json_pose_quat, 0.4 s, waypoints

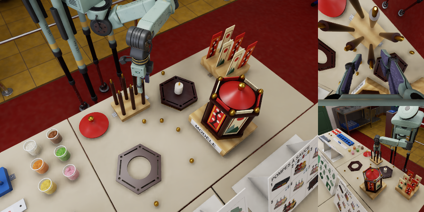R 631 -196 172, 0 0 -100, -35 94 0, 50. Base. Camera 1018 -648 902, -30 46 -84, 82 57 2
{"arm": {"position": [0.631, -0.196, 0.172], "rotation": [0.000, 0.177, -0.984, -0.001], "gripper": 0.050}, "base": [0.000, 0.000, 0.000]}

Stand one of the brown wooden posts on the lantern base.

{"arm": {"position": [0.632, -0.197, 0.158], "rotation": [0.000, 0.177, -0.984, 0.000]}}
